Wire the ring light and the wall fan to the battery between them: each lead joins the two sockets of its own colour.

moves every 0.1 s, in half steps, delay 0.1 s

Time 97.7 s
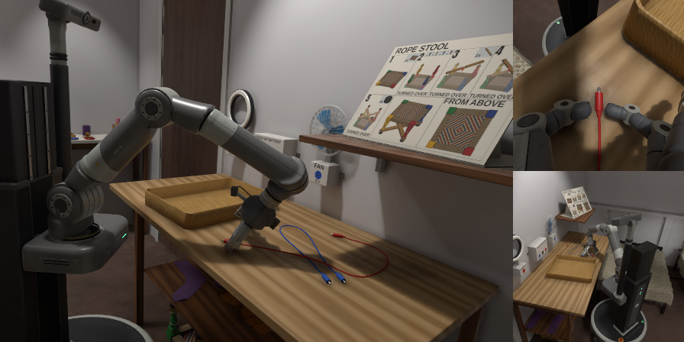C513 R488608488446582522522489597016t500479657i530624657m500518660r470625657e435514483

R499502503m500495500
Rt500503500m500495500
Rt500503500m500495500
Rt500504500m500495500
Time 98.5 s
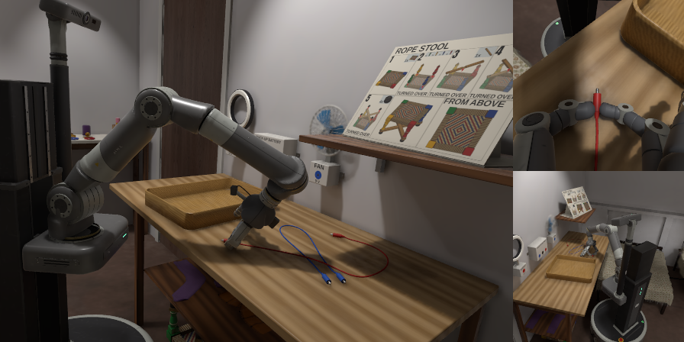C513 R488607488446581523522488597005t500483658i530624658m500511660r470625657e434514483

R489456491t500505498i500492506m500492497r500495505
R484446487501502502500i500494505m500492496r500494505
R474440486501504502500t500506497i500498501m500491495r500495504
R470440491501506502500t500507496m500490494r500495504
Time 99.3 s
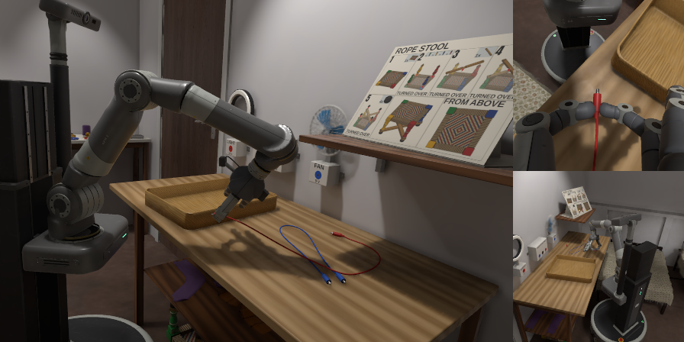C513 R479586489449581527531488594005t500483658i530613667m500511661r470614666e420503484

R482486592497534502500i500498501m500486492r500495503
R482486596497536502500t500510494i500494504m500485491r500494504
R482486596498536501500i500493504r500494504
R481486597498536501500t500511494i500495503m500484490
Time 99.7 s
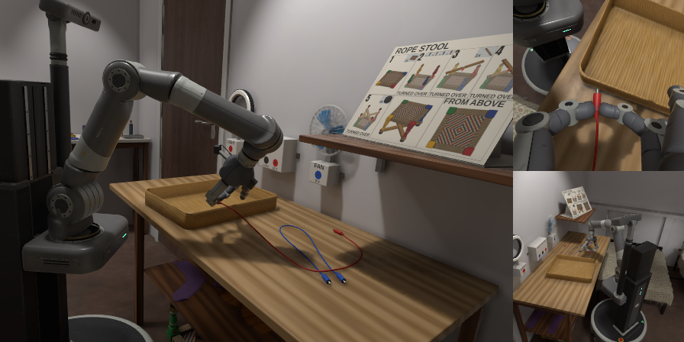C513 R474583508456582537554491584005t500483659i530611668m500511661r470609669e411498490

R482486596499538503500t500511493m500483489r500499500
R482486596499538503500t500512493i500499500
R481488594498536501500m500482488
R479488595498536501500m500481488r500499500
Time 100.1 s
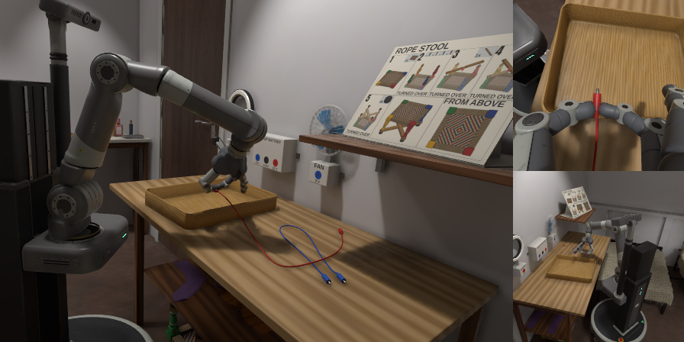C513 R471580530466582547575494566005t500483659i530605671m500511661r470605671e400494495

R481486597498538501500t500513492i500501500m500480487
R482486596499538503500
R481486597501536502500
R482486596501536502500t500514491i500498501m500479486r500499501
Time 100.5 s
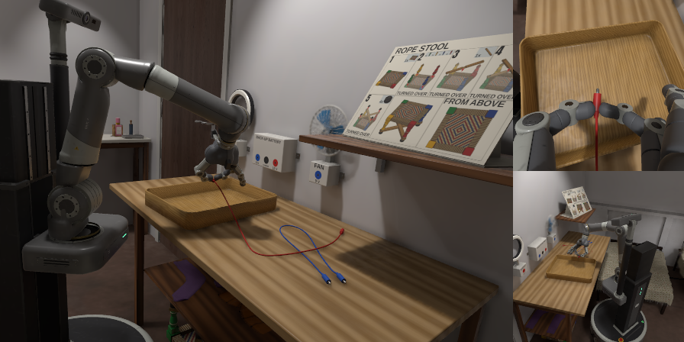C513 R466577551478582553591497542004t500483659i530606671m500511661r470604671e389491497

R481486597498536501500t500515490m500478485
R481488597498536501500
R482486599501538502500t500516490i500498501m500477484r500498501
R482486599501538502500
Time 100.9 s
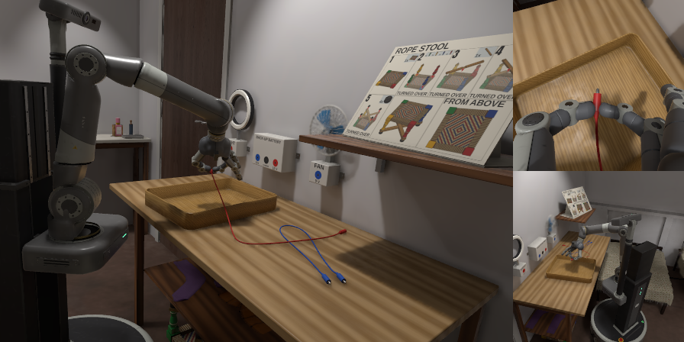C513 R462574573491582556599500516004t500483659i530604672m500511661r470604672e380490498

R481486597501536502500t500516489i500497501m500475483r500497501
R481486597501536502500
R482486596501536502500t500517488i500498501m500474481r500498501
R482486596501534502500
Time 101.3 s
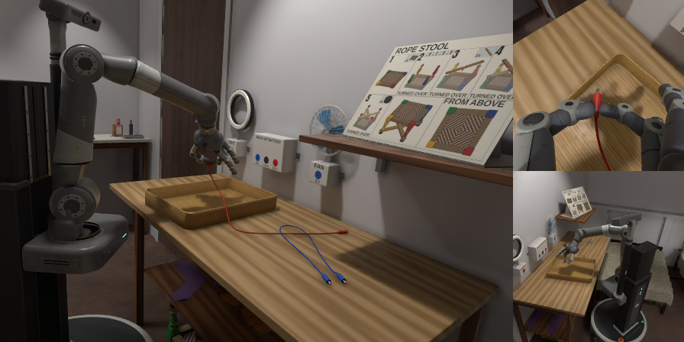C513 R458571594505583556599502488004t500483659i530601673m500511661r470601673e377490499

R483486593503534501500t500518488i500498501m500473481r500498501
R482488589503532501500
R483486586503532501500t500519487i500497501m500472479r500497502
R486488587501532502500
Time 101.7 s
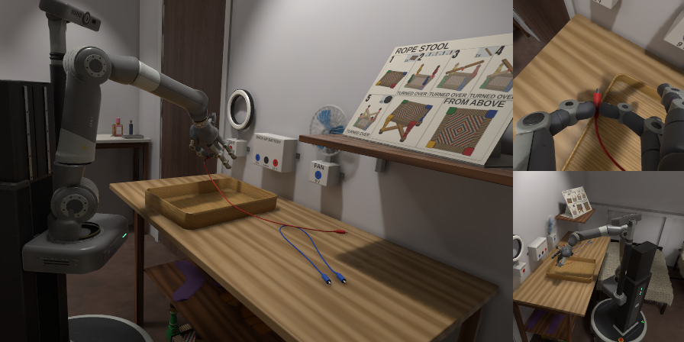C513 R454569614517582554593505463004t500483659i530599674m500511661r470599674e380490503

R484488588501532502500t500520486i500497501m500471478r500497502
R483488590504532502500
R482488592504534502500
R484488592503534501500
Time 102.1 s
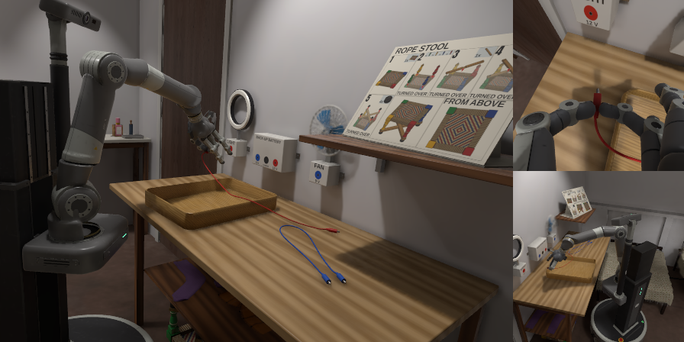C513 R451566633528583549581507442004t500483659i530596675m500511661r470596676e388493512

R490492593503532501500
R506500588503526501500
R523508578503520501500
R537514562503512501500
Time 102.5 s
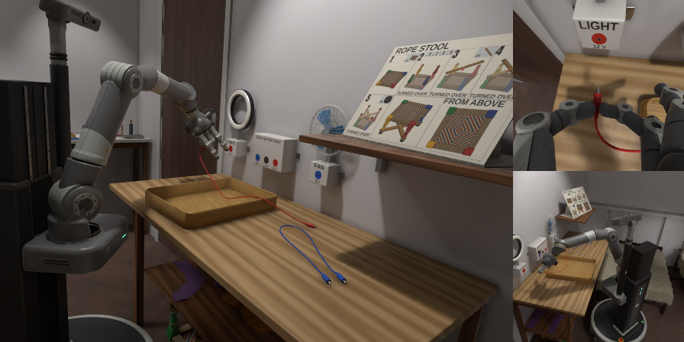C513 R449565653537583542566509425004t500483659i530596675m500511661r470596676e395499529

R540518545
R535514527502502499500
R523508516
R509502506t500517489i500497502m500475483r500497501
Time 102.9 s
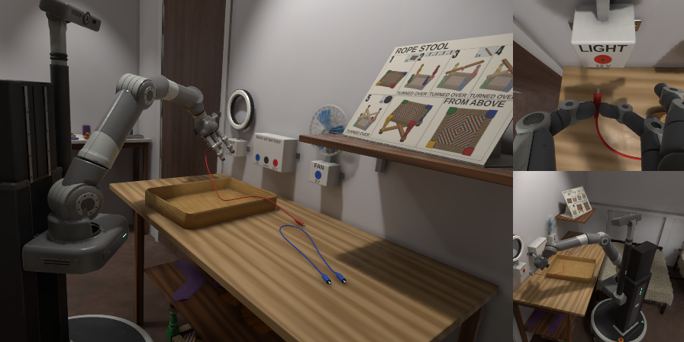C513 R457568664539583540561509421004t500483659i530595675m500511661r470596676e401507541

Rt500513491i500494503m500480487r500495502
Rt500510493m500485491r500495502
R500500500i500498501r500498501
Ri500501500r500501500
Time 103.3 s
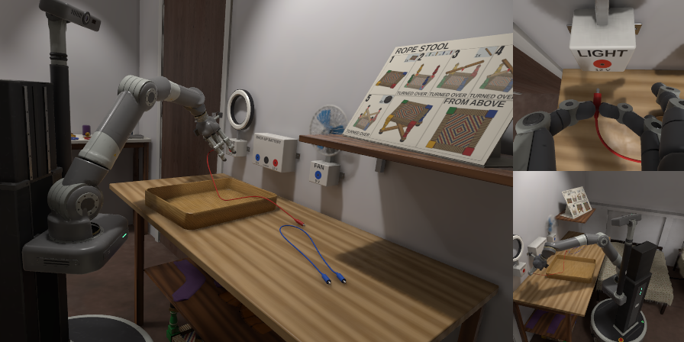C513 R458569665540582541561509421004t500483659i530591678m500511661r470592678e401508542

R507500503i500503499r500502499
R513498506
R521498510503500501500
R526498514
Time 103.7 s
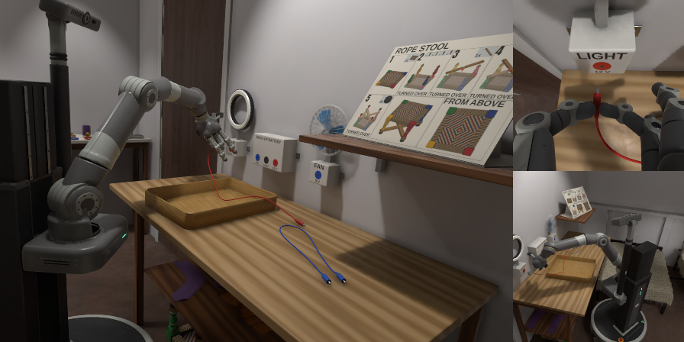C513 R460569666540582541561510421004t500483659i530593677m500511661r470593677e403509544

R528498513
R525500512
R518498509
R513498508
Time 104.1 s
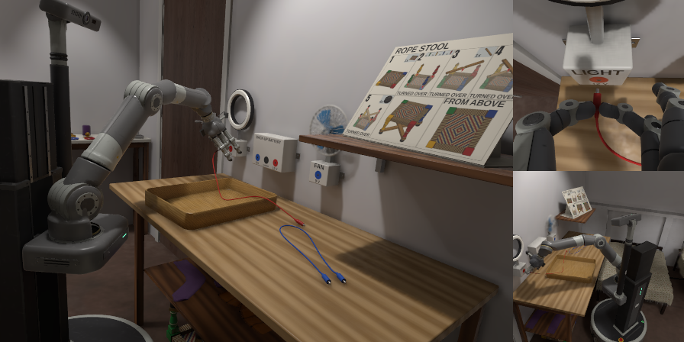C513 R465568668539582542561511421004t500483659i530593677m500511661r470593677e405512546

R509498506
R506500506
R505500504
R505498504
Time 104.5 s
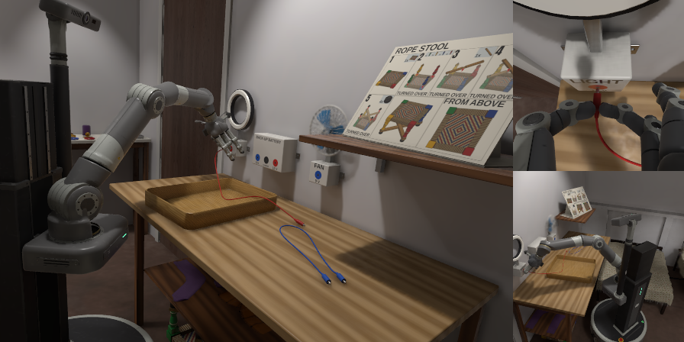C513 R468568670540582542561511421004t500483659i530593677m500511661r470593677e406514548

R504498502
R504500502t500512492i500501499m500482488r500501499
Rt500514491m500479486
R504500502t500515490m500477484
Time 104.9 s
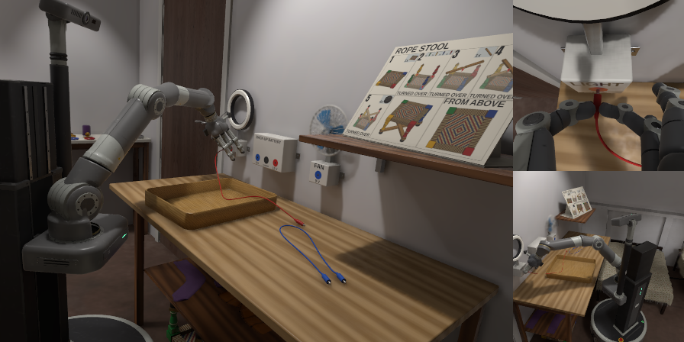C513 R468568670540582542561511421004t500483659i530593677m500511661r470593677e407514549

Rt500517488i500501500m500474481
R504500502501500502500t500519487m500472479
R507500503506500506500t500520486m500470478
R508500502511500509500
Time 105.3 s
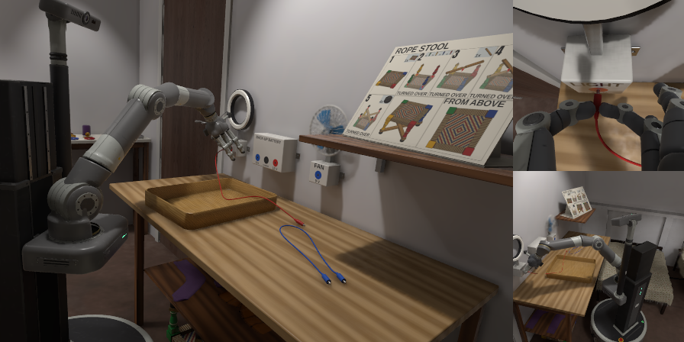C513 R468568671539582542561511421004t500483659i530595676m500511661r470594676e407515549

R508502502518498512500
R510502501523500516500
R509502499525500519500
R509502499525500519500
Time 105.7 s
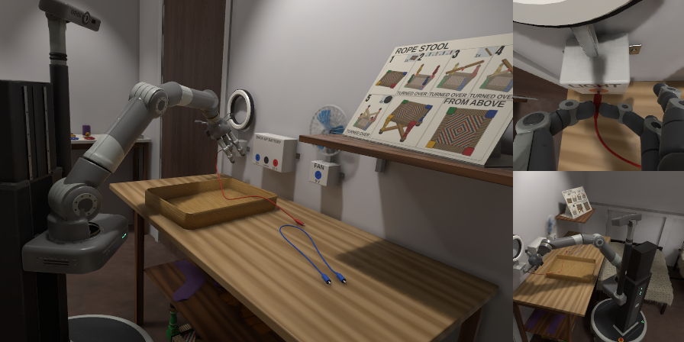C513 R468568671531580552559526424004t500483659i530595676m500511661r470594676e410512543

R509502499527500518500
R507502500524500518500
R507500500519500514500t500521484m500472480
R506500501513500508500
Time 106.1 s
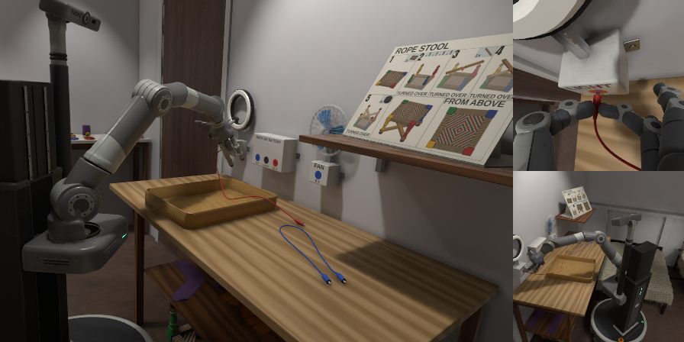C513 R469568671521573565554547430004t500483660i530595676m500510660r470594676e416510535

hold
hold
R504500499501500502500t500516489m500480488
R503500498t500505497m500493497
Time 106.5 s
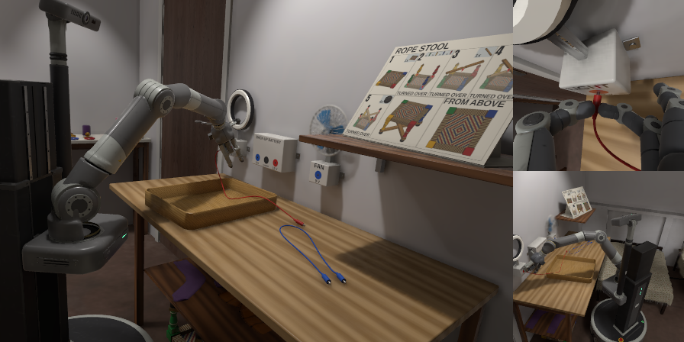C513 R469568671518570569553553433004t500483660i530595676m500510660r470594676e418510533

R501500497t500499500m500501500
R498500497t500498500m500502500
R493502493498500504500t500496500m500504500
R487504492494496506500t500494499i500504498m500507500r500504498
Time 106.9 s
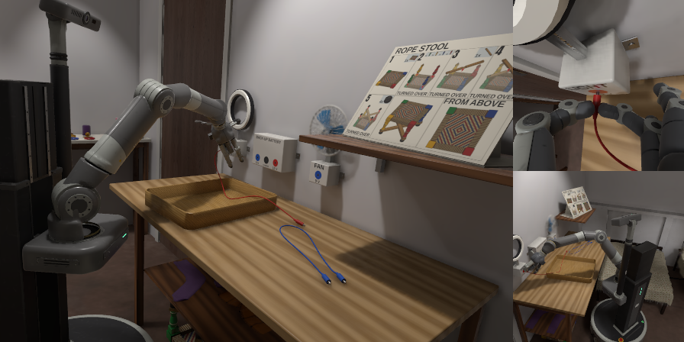C513 R469569670517570569552553433006t500482660i530595676m500510660r470594676e418510532

R488506493492492510500t500496499i500516491m500507500r500517491
R491508497492492513500t500499498i500520489r500520489
R496506498494494509500i500520488m500503500r500517490
Rt500501499i500515489r500515489
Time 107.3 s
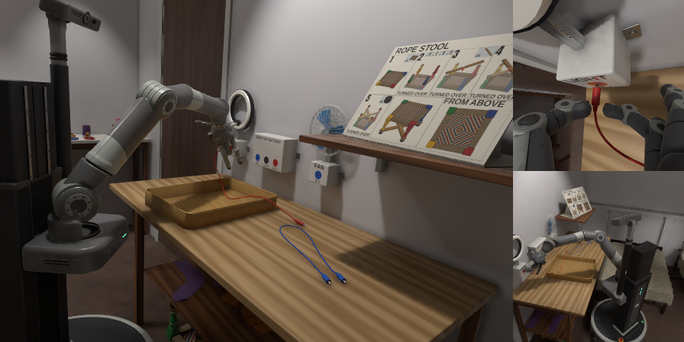C513 R466570669510574566551554433016t500477659i530607670m500517660r470607669e420512533

R499500498500500500500t500501499i500510492
Rt500501500r500508494
Rr500505496
Ri500503497
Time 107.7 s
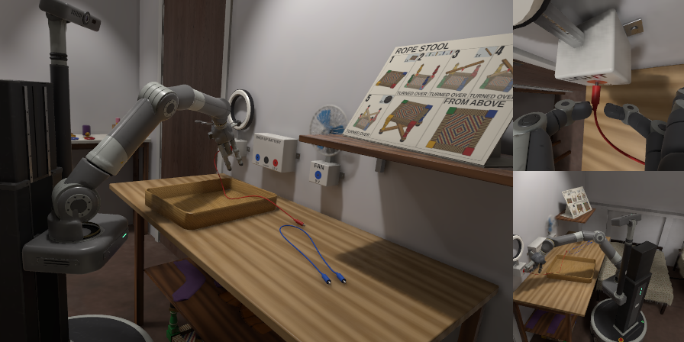C513 R466570669508575566551554433016t500479658i530622659m500518660r470623658e421512533

R498500501
R496500505
R494500506i500503497
R495500503
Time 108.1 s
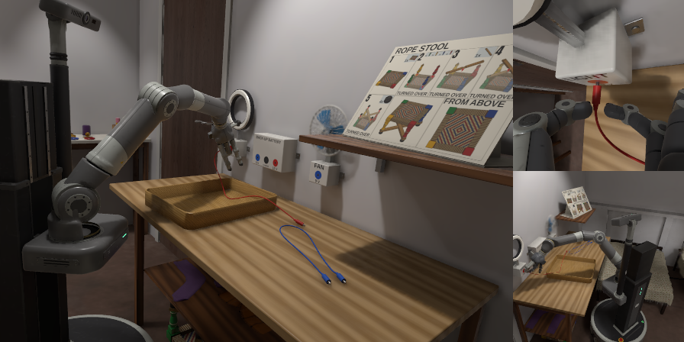C513 R466570669508575566551554433016t500479658i530621660m500518660r470624657e421513533

R497500502i500505496
hold
R500500500i500503497
hold
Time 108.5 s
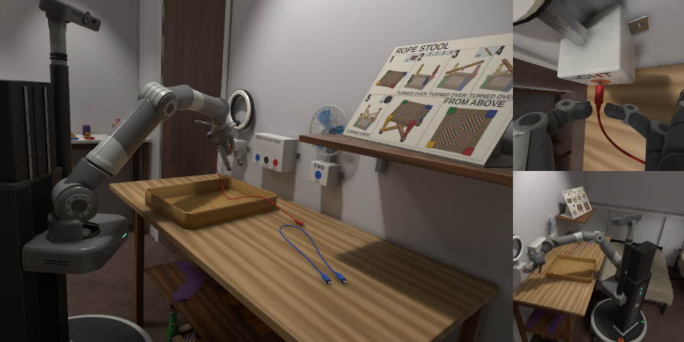C513 R465570670508575566551554433016t500479658i530624657m500518660r470624657e420513534

hold
hold
Rt500505500m500495500
hold
Rt500505500
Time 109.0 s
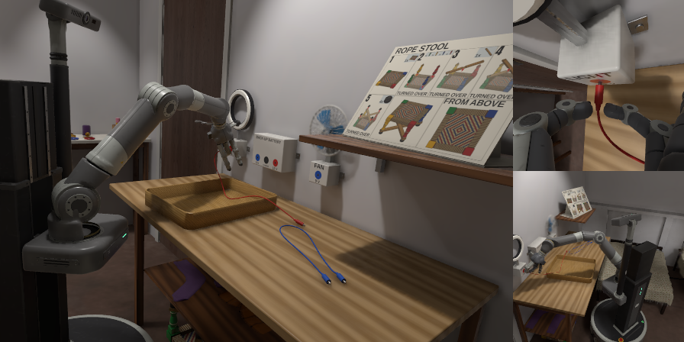C513 R465570670508575566551554433010t500482658i530625656m500515660r470624657e420513534

Rt500504500m500495500
Rt500504500m500495500
Rt500504500m500495500
Rt500500499m500499499
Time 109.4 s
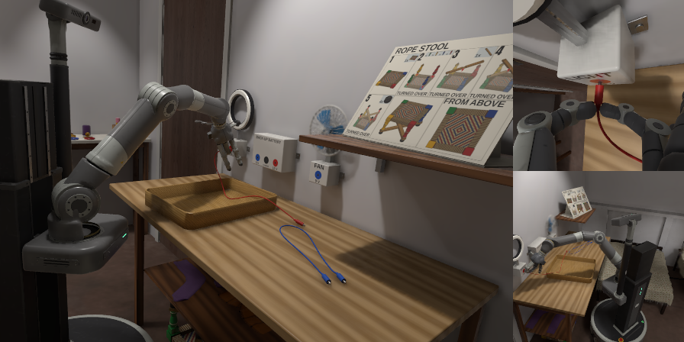C513 R465570670508575566551554433004t500485659i530625656m500512661r470624657e420513534

Rt500506495i500496504m500488492r500497503
Rt500513490i500493506m500478484r500493506
Rt500518487i500493506m500471478r500493506
Rt500518488i500492506m500471479r500492506
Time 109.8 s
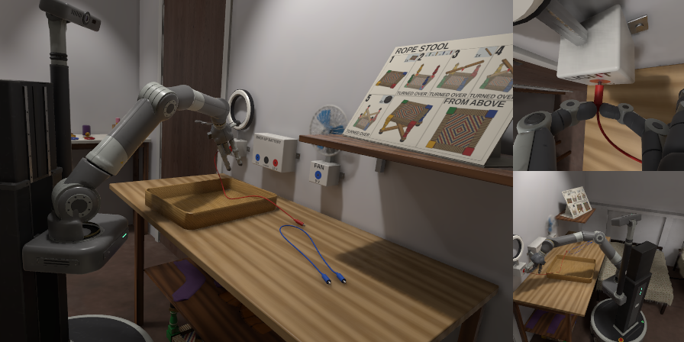C513 R465571670508575566551554433003t500485658i530619661m500511660r470619661e420513534

Rt500518488i500492506r500492506
Rt500517489i500492506m500473481r500492506
Rt500514492i500492505m500478485r500492505
Rt500511494i500492505m500482489r500492505
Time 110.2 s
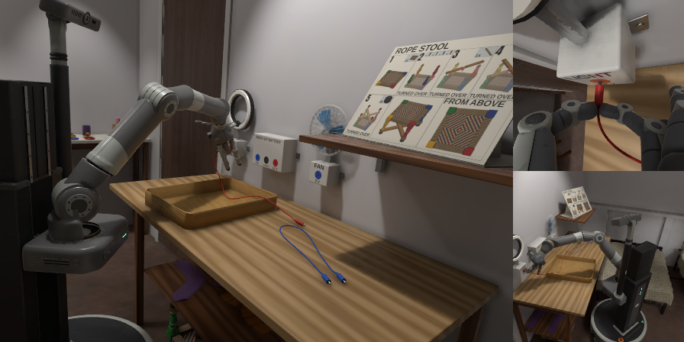C513 R465571670508575566551554433001t500486657i530612667m500510660r470612667e420513534

Rt500509496i500492505m500485492r500492505
Ri500492505r500492505
Rt500509495i500492505m500485491r500492505
Rt500510494i500494503m500483490r500494503
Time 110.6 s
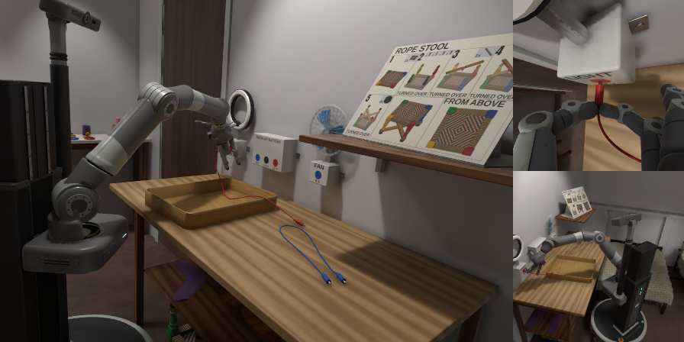C513 R465570670508575566551554433001t500487658i530601674m500511661r470601674e420513534

R502498499t500511493i500497501m500481488r500497501
R503498498t500513492m500479486
R505496497t500514491i500498500m500476484r500498500
R504496495t500516489i500497501m500474481r500497501
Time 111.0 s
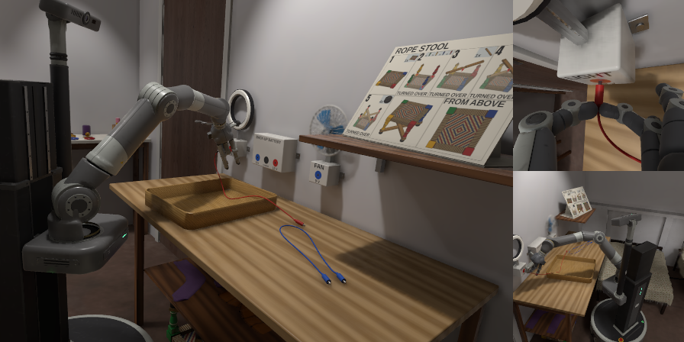C513 R465570670508575566551554433001t500487658i530598675m500511661r470597675e420513534

R507496496t500518488m500471479
R509496499t500519487m500470477
R511498502505500504500
R514498503514500510500
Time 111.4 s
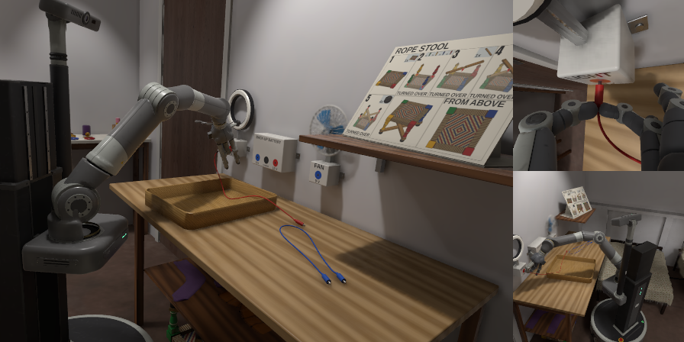C513 R465570670507575566551554433000t500487658i530595676m500511661r470595676e421513534

R517498503522502514500
R518498505524502515500
R521500506524502515500
R522498504524502515500
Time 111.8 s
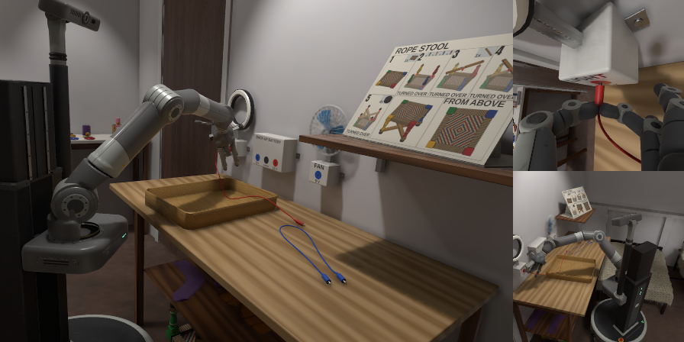C513 R465570671499565576544568442000t500487658i530595676m500511661r470595676e426514529

R522498504518500512500
R519500504509500506500
R517498503
hold
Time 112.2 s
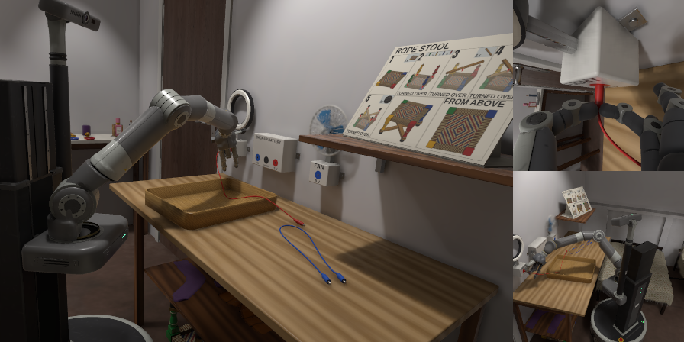C513 R466570671495557582539577449000t500487658i530595676m500511660r470595676e433518524

hold
R514498503t500516489i500503499m500473481r500503499
R512498499t500506495i500514493m500487490r500514493
R511498498t500493500i500521487m500504498r500521487
R508498497t500489502i500524484m500511500r500524484
R506496494499502498500t500488501i500516489m500513500r500517487
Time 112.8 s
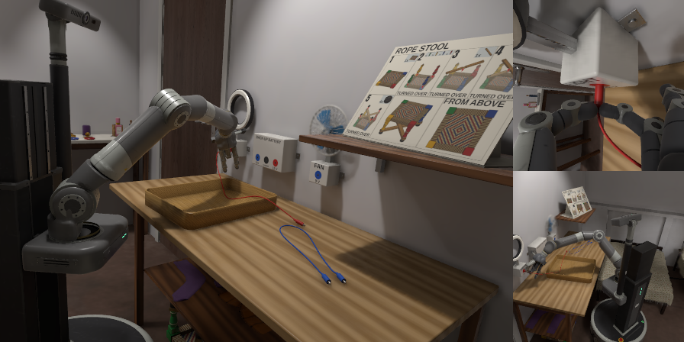C513 R466570671495557582539577449002t500486657i530606671m500511660r470606671e433517523

R498494489495500496500i500510492m500510501r500510492
R491488482490500492500t500496499i500505496m500504500r500505496
R489482476484500487500t500500499m500500501
R480474470475500481500m500499500
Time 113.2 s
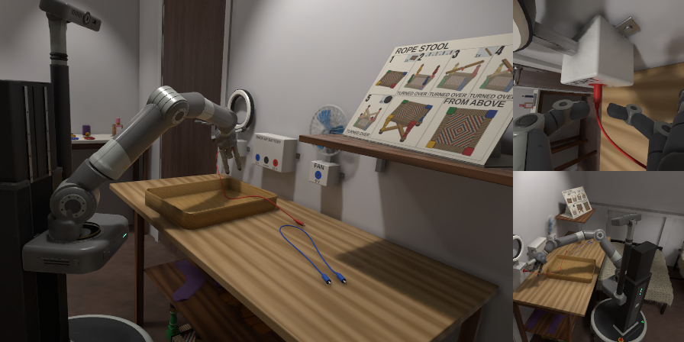C513 R467568668499561579542572445024t500475658i530624658m500523660r470624657e427512523

R477466462469502475500
R482466452466506474500
R490472442466512477500
R508484432470518484500
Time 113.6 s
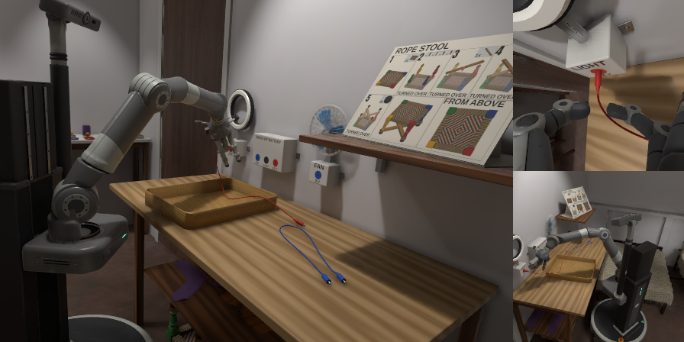C513 R463562658513576564551550430023t500476657i530625657m500522660r470624657e411503525

R522496425476524489500
R537510418481528493500
R542514415485530496500
R545516412487530499500
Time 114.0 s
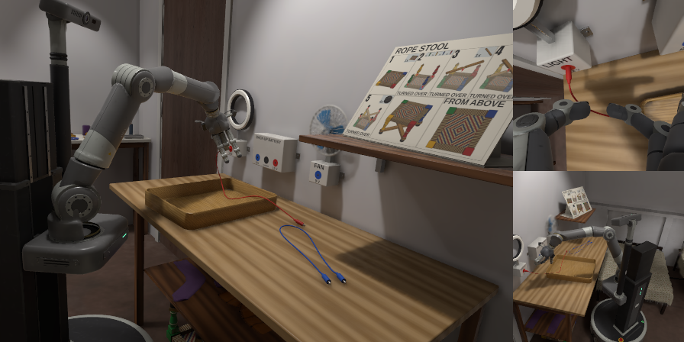C513 R469562641529583547540534415023t500476658i530625657m500522660r470624657e402498521

R548516413487532499500
R546518414487532499500
R543516413486530500500
R546514414487530502500
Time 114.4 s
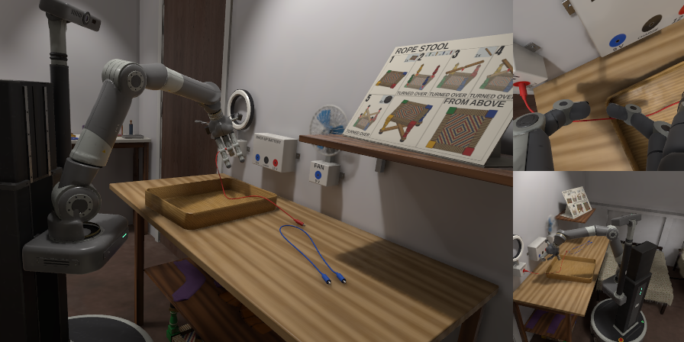C513 R478565624538586534522528406023t500476658i530625657m500522660r470624657e399497518

R547516416487532502500e506500491
R546518414487532502500
R546518414488532503500
R545516417489530505500
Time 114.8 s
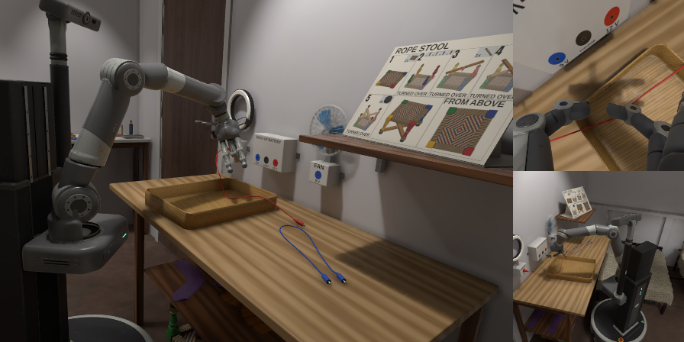C513 R488568605543589517499519402023t500476658i530625657m500522660r470624657e399496516

R547518416489530505500
R546520414489528505500
R543522416491528504500
R542526415491526504500
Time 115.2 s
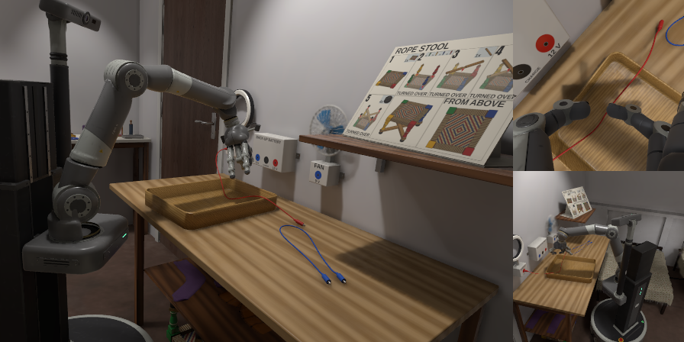C513 R500573584541591498474510404023t500476658i530625657m500522660r470624657e403497515

R542530415492524506500
R542532415492524506500
R543530416492524506500
R541530417492524506500
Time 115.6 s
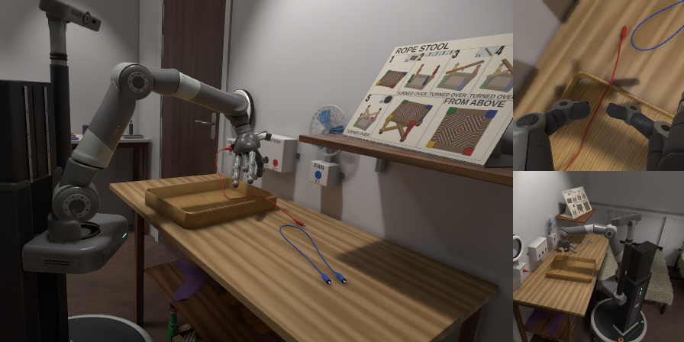C513 R508579567536592487458504409023t500476658i530625657m500522660r470624657e406499515

R542530415492524506500
R543528413494524506500
R543530416494524506500
R542532415494526506500
